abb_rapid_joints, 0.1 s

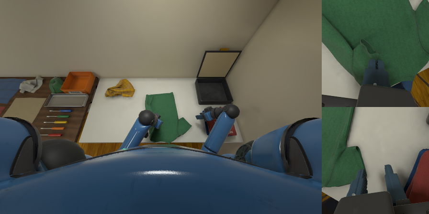R joints 29 -10 128 28 -112 -47, 377 -270 106, 26 36 -90, 53 -83 -18, 33. L joints -37 -13 135 1 -104 1, 326 22 116, 23 -20 -95, -60 -80 3, 2. Torso joints 670. Base. Head 0 63. Camera 93 0 796, 46 0 -89, 0 -100 0
T_ROB_R: MoveAbsJ [29.2,-9.7,127.6,28.1,-111.8,-47.4], vmax, fine, tool0;
T_ROB_R: g_MoveTo 33.5;
T_ROB_L: MoveAbsJ [-37.4,-12.6,134.6,1.2,-104.4,1.4], vmax, fine, tool0;
T_ROB_L: g_MoveTo 2.4;
Set_torso [670.0];
Set_base [0.0,0.0,0.0];
Set_head [0.1,62.9];

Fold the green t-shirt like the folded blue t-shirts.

T_ROB_L: MoveAbsJ [-40.8,-10.7,131.0,-1.0,-103.9,0.0], vmax, fine, tool0;
T_ROB_L: g_MoveTo 0.0;
